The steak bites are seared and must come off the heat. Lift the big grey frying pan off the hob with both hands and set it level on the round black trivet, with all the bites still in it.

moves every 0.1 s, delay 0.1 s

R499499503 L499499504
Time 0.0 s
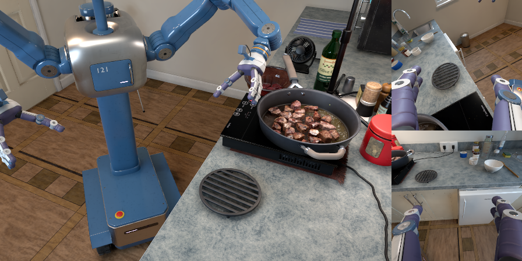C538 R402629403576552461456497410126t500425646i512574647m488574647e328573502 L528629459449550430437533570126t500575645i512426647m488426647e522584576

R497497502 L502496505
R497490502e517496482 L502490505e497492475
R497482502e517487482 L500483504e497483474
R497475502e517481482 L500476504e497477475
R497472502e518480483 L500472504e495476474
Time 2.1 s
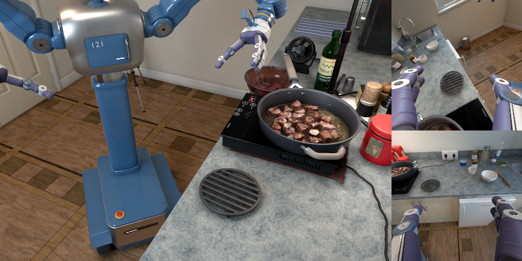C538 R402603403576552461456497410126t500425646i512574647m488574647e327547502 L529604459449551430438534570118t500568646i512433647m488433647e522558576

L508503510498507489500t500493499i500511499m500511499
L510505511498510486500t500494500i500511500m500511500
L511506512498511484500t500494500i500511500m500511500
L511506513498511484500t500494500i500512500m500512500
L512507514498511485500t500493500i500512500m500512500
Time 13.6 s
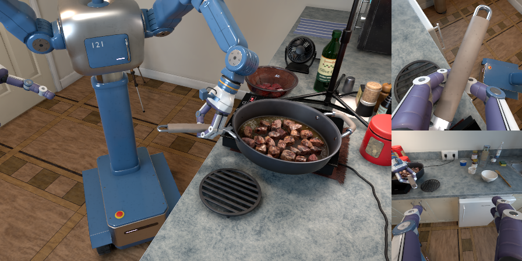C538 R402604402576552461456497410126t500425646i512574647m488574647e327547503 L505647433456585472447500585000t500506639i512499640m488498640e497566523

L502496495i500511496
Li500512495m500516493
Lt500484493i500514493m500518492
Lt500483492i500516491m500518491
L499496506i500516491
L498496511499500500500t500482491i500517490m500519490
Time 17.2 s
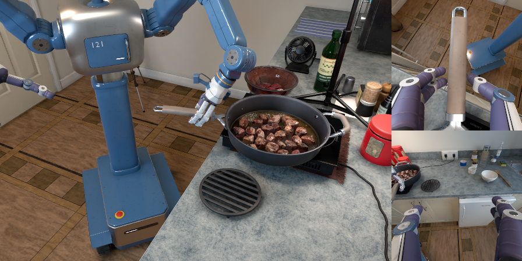C538 R402603403576552461456497410126t500425646i512574647m488574647e327547503 L500650461447585502506501600038t500528645i512472647m488474647e500561530

L500491502
L499491502
L499491502
L500493503
hold
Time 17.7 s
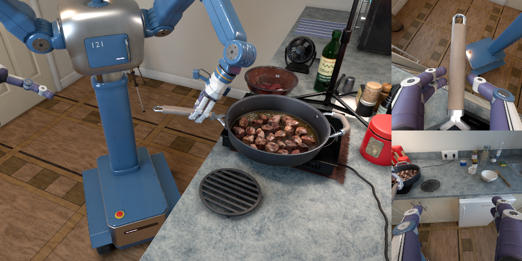C538 R402603403576552461456497410126t500425646i512574647m488574647e327547503 L500646461448585502506501600037t500528645i512473647m488474647e499559531

L500498502
Lt500495500i500505500m500505500
hold
Lt500495500i500505500m500505500
Lt500495500i500505500m500505500
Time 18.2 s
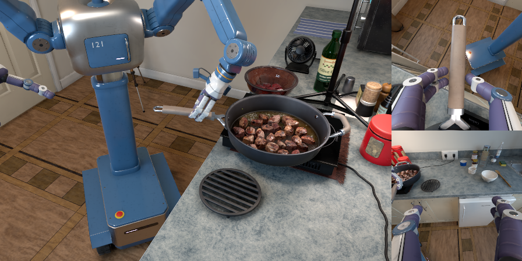C538 R402603403576552461456497410126t500425646i512574647m488574647e327547503 L500645461448585502506501600030t500524645i512477647m488478647e499559531

Lt500501500i500505500m500505500
Lt500501500i500505500m500502500
Lt500492497i500505498m500505498
Lt500478492i500514495m500514495
Lt500467484i500522490m500523490
Lt500466482i500525488m500525488
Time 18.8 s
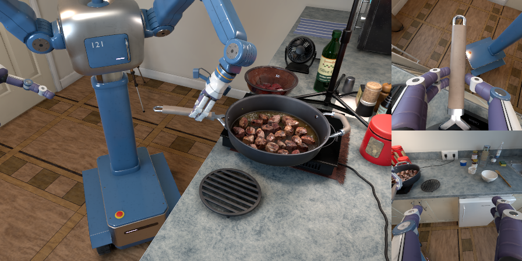C538 R402603403576552461456497410126t500425646i512574647m488574647e327547503 L500646461448585502506501600023t500521645i512481646m488481646e499559531

Li500526488m500526488
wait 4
L500500501
hold
hold
hold
L500500502500497500500
L500501501500493500500
L500501493500488500500
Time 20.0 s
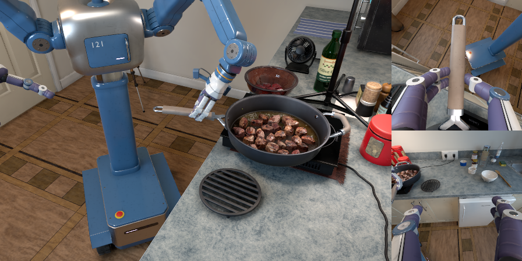C538 R402603403576552461456497410126t500425646i512574647m488574647e327547503 L500646461447585501505501600022t500520645i512481646m488481646e499559531

L500501483500484500500
L501501472500482500500
L503500463500481500500
L506500460501481500500t500469484m500528488
L508500460501480499500
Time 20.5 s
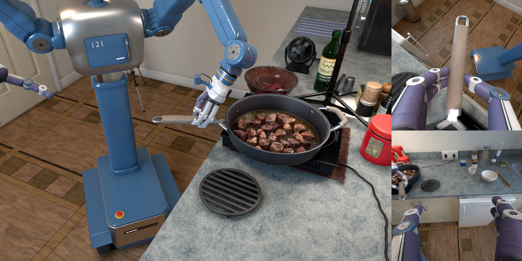C538 R402603403576552461456497410126t500425646i512574647m488574647e327547503 L501646450448585488480502598022t500520644i512481646m488481646e498561528

L511500463500481499500
L512501467500483500500
L511502477500487500500
L507503487500491500500
L503503497500495500500
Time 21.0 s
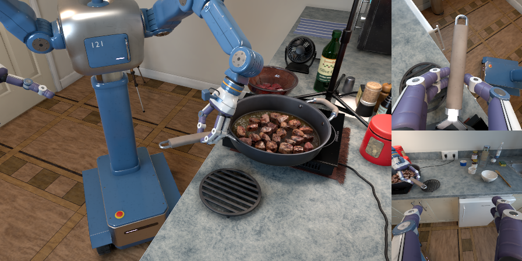C538 R402603403576552461456497410126t500425646i512574647m488574647e327547503 L507646431454585475453501588022t500520644i512481646m488481647e498571520

hold
hold
hold
R500499501500500501500t500511500i500488500m500488500 L499502505t500483494i500514496m500515495
R504500501499499502500t500512500 L499501505t500499500i500501500m500501500
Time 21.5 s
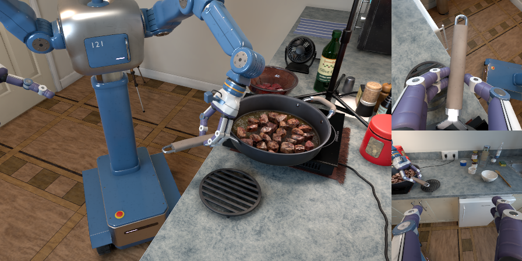C538 R402603403576552461456497410126t500425646i512574647m488574647e327547503 L508646428455585472449502586022t500520644i512481646m488481647e498572519

R510500501498497504500t500511499i500489499m500489499 L499500506t500502500i500498500m500498500
R515501501497495506500t500508499i500490499m500490499 L499498506t500503500i500496500m500496500
R518501502497494507500t500506500i500489500m500489500 L499494507t500508500i500490500m500490500
R519501502496494507500t500506500i500488500m500488500 L499491508t500510500m500490499
R520502503496494507500t500506500i500488500m500488500 L500487509t500507500m500493499
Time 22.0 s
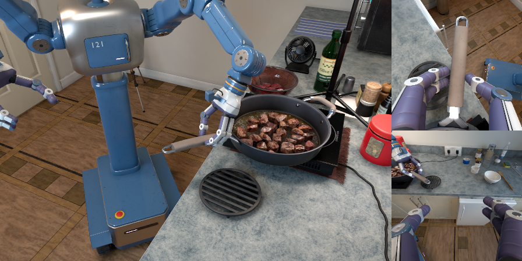C538 R408604402574557464462490408097t500441645i512555647m488555647e336544501 L509644428455585472449502586032t500525645i512477647m488476647e498572519

R520502503496494507500t500507500i500488500m500488500 L501484509502499501500t500502500m500498500
R522502503496493506500t500508500i500488500m500488500 L501481510
R523502503496493506500t500509500i500488500m500488500 L502482511t500496500i500505500m500505500
R524503504496493506500t500509500i500489500m500489500 L505490512502498500500t500495500
R525503505496492505500t500509500i500495500m500495500 L511500513503495499500i500505500m500505500
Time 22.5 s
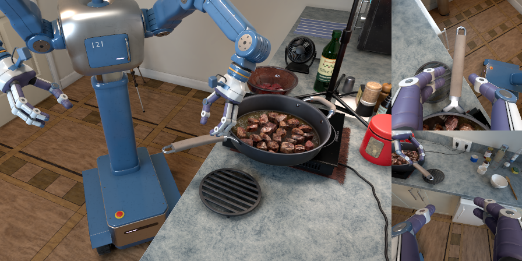C538 R420606403571563468475480405069t500451646i512538647m488538647e351542500 L511634429456585472449501586043t500531645i512471647m488471647e498569522

R525504506497492505500t500509500i500496500m500496500 L523505516504490497500m500502500
R526504506497492505500t500511500 L534505519505486495500t500491498i500507498m500508498
R527505506496492504500t500503499i500496499m500496499 L542505523506483494500t500496499i500503499m500503499
R527505507496492503500t500513497i500487497m500487497 L545503524506482493500t500491498i500507498m500507498
R527505507496491503500t500504500i500498500m500498500 L545502525505481493500t500503501i500497501m500497501
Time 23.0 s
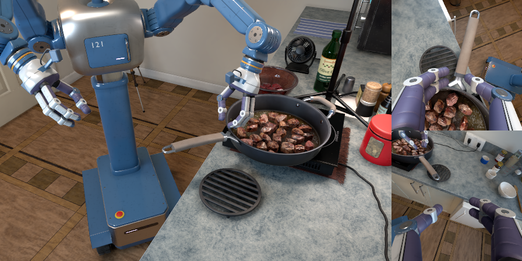C538 R433609405569568474491472404049t500465646i512530646m488530646e365544499 L525634435467589470434500575026t500522644i512479646m488479645e503567527

R527506508497491503500t500513498i500492499m500492499 L545503526504481493500
R526507508497492502500t500498501i500506501m500506501 L544503527503481493500
R526507508498492502500t500497501i500505501m500505501 L544502528503481493500
R527508509498491502500 L545501530502481493500
R526508510497491501500 L544502530502481493500
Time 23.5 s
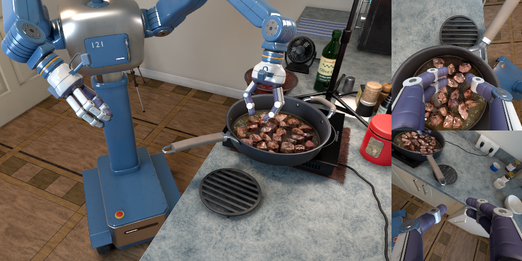C538 R447613408568571480507467406039t500471645i512527646m488527646e377547497 L549636447487594468413505550031t500524645i512476646m488476646e511565536

R526509510498491500500 L545502531501480493500
R526509511498491500500 L544502532501480493500
R525510511498491500500 L542502532499481493500
R525510511499491499500 L541503533498481493500
R524512512499491499500 L541503533497481494500
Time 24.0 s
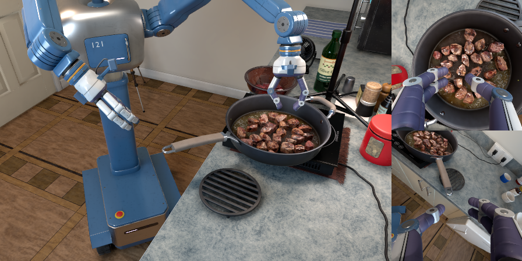C538 R461618412569571489522464409043t500469645i512529647m488529647e387553495 L572637460507594468403514519031t500524645i512476647m488476646e519565547

R523512513499491499500 L539503532497481494500
R523512512500491498500 L537503532496481494500
R523513513500491498500 L535504532494482494500
R522513514500492497500 L533504530492483494500
R521514515501492497500 L531505529491483495500
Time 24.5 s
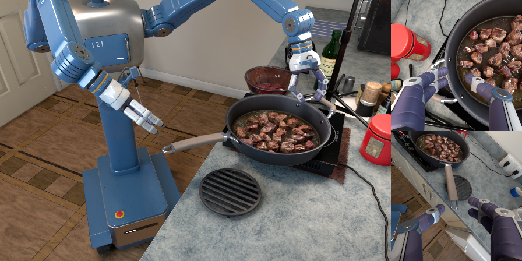C538 R474624417571570499535463414043t500469645i512529647m488529647e395560492 L593639474527590466404523486031t500525645i512476647m488476646e526567561

R520514515501492497500 L527505527490484496500
R517514514501492497500 L522505523490486496500
R513510512501494497500 L514503518492490497500
R508506510501496497500 L507501513494494498500
R503502507 L500500509497497499500
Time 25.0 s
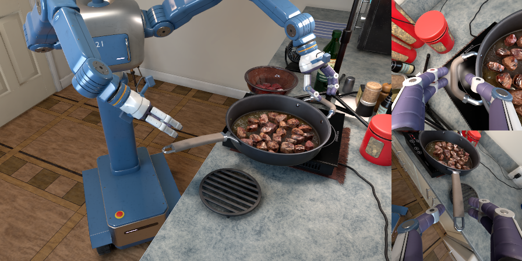C538 R484632422573567510545463419043t500469645i512529647m488529647e400568489 L608642484542581460412525459031t500525645i512476647m488476646e532573573

R499500506500499499500
hold
R498499504500499500500
R499499504 L496499507
R499499505
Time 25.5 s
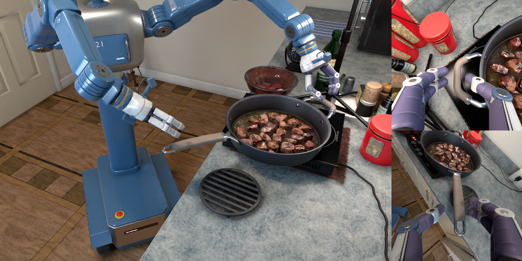C538 R485633423574566511546462419043t500469645i512529647m488529647e400569488 L609642484544580458414525456031t500525645i512476647m488476646e533574575

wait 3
L496499507
hold
hold
R501504504498499498500 L498505509500499500500
R504510503497498496500 L500511510500499499500
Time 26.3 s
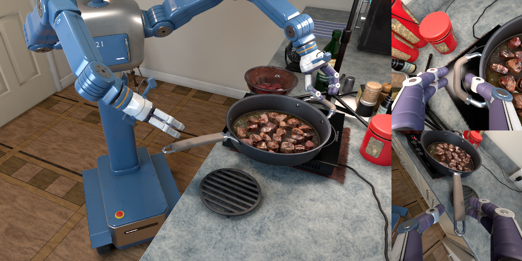C538 R485633423574566511546463419043t500469645i512529647m488529647e400570488 L609642484544580458414525456031t500525645i512476647m488476646e533574575

R508518501497497496500 L503519510500499499500
R510522498498498497500 L505524508500499499500
R510527498499499498500 L506527507
R508528499 L504525506t500496500i500505500m500505500
R507528500501500500500 L501518506
